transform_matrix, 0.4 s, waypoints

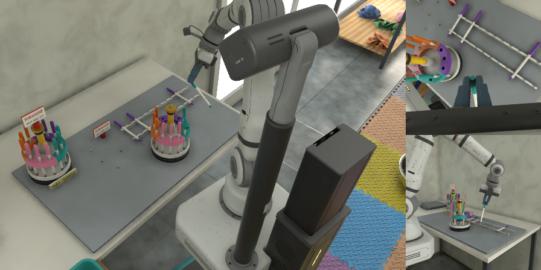R 482 -117 202, 8 45 -89, 75 -62 -25, 9. Base. Camera -361 610 1033, 51 -49 -70, -64 -76 6
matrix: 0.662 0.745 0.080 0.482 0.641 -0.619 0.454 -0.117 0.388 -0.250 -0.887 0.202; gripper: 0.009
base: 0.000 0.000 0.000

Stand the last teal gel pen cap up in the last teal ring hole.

matrix: 0.352 0.922 0.163 0.405 0.605 -0.357 0.711 -0.064 0.714 -0.152 -0.684 0.259; gripper: 0.007
